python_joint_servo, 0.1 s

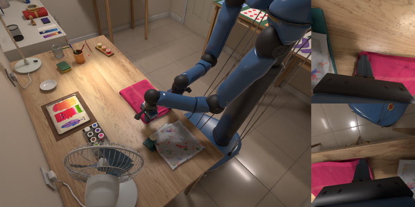R joints -50 9 94 -9 -100 13, 379 83 774, 15 -7 -99, -56 82 -14, 0. L joints -1 11 93 6 -99 -142, 518 182 777, 8 -11 -99, 57 -81 14, 0. Torso joints 646. Base. Camera 529 802 1656, -5 -64 -76, -100 2 5
right.servo_j([-0.865, 0.158, 1.643, -0.157, -1.753, 0.224])
right.gripper.move(0.000)
left.servo_j([-0.023, 0.184, 1.621, 0.109, -1.720, -2.480])
left.gripper.move(0.000)
torso.move(0.646)
base.move(0.000, 0.000, 0.000)

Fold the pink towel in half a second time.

right.servo_j([-0.865, 0.157, 1.641, -0.155, -1.752, 0.224])
left.servo_j([-0.022, 0.184, 1.619, 0.109, -1.721, -2.481])
